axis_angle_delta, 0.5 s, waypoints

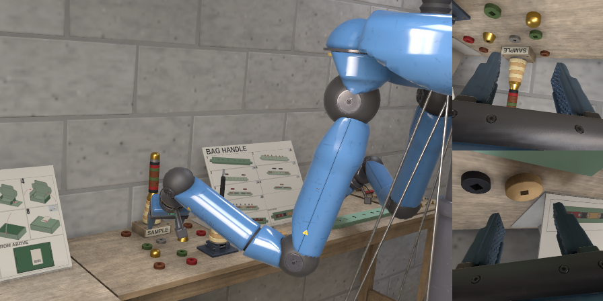R 548 -464 56, 60 28 -75, -42 91 0, 61. L 553 300 129, 62 -36 -69, 50 87 0, 63. Base. Camera -514 1198 622, 68 -71 -20, -71 -70 8

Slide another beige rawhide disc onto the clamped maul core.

right position: 1.1 0.6 -3.6
left position: 0.0 0.0 0.0
base: 0.0 0.0 0.0
